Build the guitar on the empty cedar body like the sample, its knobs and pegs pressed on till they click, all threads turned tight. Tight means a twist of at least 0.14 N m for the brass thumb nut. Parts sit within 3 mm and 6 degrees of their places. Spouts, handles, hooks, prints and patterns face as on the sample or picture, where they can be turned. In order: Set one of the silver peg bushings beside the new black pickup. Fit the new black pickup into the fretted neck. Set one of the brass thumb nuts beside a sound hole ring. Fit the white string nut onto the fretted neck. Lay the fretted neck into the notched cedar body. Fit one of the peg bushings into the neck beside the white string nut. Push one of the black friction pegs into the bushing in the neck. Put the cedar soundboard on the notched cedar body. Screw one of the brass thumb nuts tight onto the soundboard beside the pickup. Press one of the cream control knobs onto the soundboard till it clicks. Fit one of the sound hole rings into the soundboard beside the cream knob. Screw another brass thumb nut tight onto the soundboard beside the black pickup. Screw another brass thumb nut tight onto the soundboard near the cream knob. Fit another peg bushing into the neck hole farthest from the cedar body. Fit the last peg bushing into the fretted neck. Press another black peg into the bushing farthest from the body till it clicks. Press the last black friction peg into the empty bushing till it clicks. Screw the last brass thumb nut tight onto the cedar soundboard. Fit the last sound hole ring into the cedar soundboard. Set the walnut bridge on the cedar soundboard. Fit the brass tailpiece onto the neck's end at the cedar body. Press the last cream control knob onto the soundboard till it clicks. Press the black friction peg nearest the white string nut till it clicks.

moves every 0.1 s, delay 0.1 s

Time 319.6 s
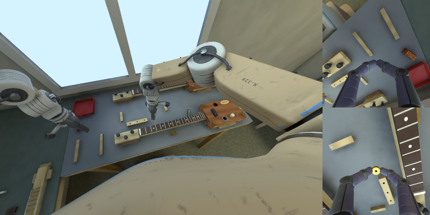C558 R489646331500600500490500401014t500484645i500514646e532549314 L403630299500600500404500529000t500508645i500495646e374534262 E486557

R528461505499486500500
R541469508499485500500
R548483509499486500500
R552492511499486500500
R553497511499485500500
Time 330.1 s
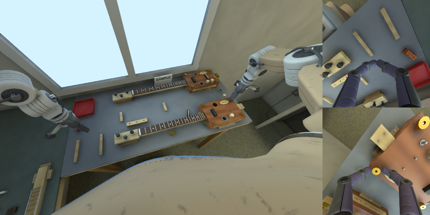C558 R617646362500600500450500413024t500479646i500520646e602549314 L402631299500600500404500529000t500508645i500495646e373534262 E486557

R498498498500439500500e496501501
R499498498500440500500e496502501
R499497498501440500500e498503501
R499497498501441500500
R500498497500440500500e496501502
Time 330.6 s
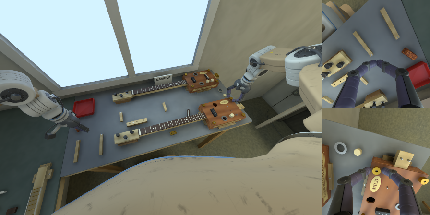C558 R617646362500600500556500417024t500479646i500520646e603549314 L402631299500600500404500529000t500508645i500495646e373535262 E486557

R499498497500440500500
R499498498500441500500t500504500i500496500e497500502
R499498498500452500500
R499498498500465500500i500496500
R499498498500481500500t500504500i500496500
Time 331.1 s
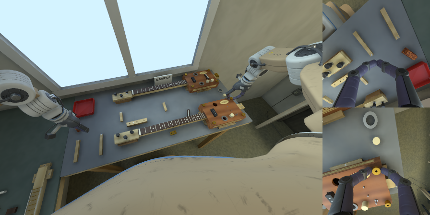C558 R617646362500600500600500500018t500483646i500517646e603547314 L402631299500600500404500529000t500508645i500495646e373534262 E486557

R499498497t500499500i500495500
Rt500502499i500495498
Rt500507497i500488495
Rt500511496i500484493
R499498498t500507498i500491497
Rt500504499i500494498
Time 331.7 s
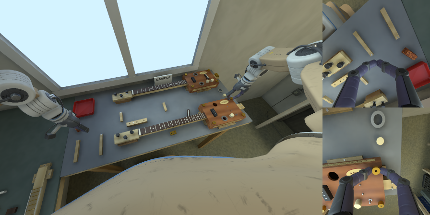C558 R617646361500600500599500510015t500484645i500515646e603546314 L402631299500600500404500529000t500508645i500495646e373534262 E486557

R499498498500502500500
R499498498500512500500
R499498498500525500500t500505498
R499498498500541500500t500506498i500492497
R499498498500553499500
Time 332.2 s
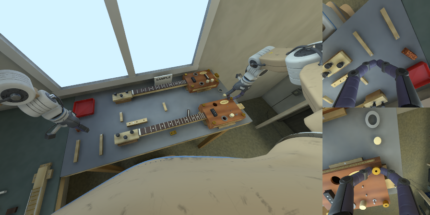C558 R617646362500600500600500492015t500484646i500515646e603547314 L402631299500600500404500529000t500508645i500495646e373534262 E486557

R499498498500559499500t500506498i500490497
R499498498501560500500t500507498i500489496
R499498498501560500500t500509497i500487495
R500498497500560500500t500509497i500484494
R499498497500560500500t500511496i500483493e479513507
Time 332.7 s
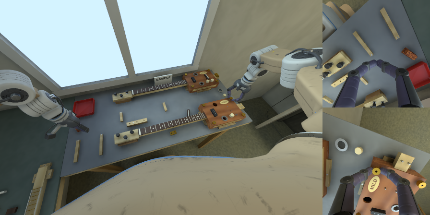C558 R617646362500600500544500410014t500485645i500515646e601552314 L402631299500600500404500529000t500508645i500495646e373534262 E486557

R499498497500560500500t500511495i500482492
R499498497500560500500
R499498497499559500500
R499498497500560500500
R499497497500561499500
